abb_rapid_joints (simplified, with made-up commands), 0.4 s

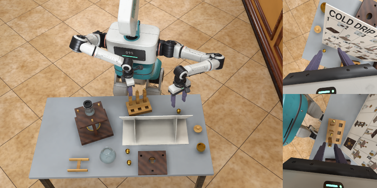R joints 127 6 -108 112 -57 67 -24, 300 28 168, -1 0 -100, 89 46 -1, 36. L joints 110 76 -87 120 -78 106 91, 360 351 218, 4 4 -100, 70 -71 0, 67. Torso joints 249. Base. Camera 1436 384 1655, -60 -15 -79, -21 98 -2
T_ROB_R: MoveAbsJ [127.2,5.5,-107.9,111.7,-57.4,66.5,-24.0], v10, fine, tool0;
T_ROB_R: g_MoveTo 36.0;
T_ROB_L: MoveAbsJ [109.9,75.6,-87.4,120.0,-77.6,106.4,90.6], v10, fine, tool0;
T_ROB_L: g_MoveTo 67.4;
Set_torso [248.9];
Set_base [0.0,0.0,0.0];

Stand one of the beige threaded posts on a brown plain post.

T_ROB_R: MoveAbsJ [122.3,1.6,-115.1,113.5,-65.1,57.9,-19.9], v200, fine, tool0;
T_ROB_L: MoveAbsJ [110.0,75.5,-87.4,119.9,-77.5,106.5,90.6], v10, fine, tool0;
